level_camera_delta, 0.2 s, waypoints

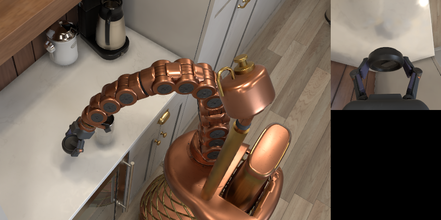R -183 1423 792, -44 88 -17, 34 -1 -94, 80. Camera 1566, 10 82 56, 99 -12 0

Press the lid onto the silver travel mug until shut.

R524471533500498499487
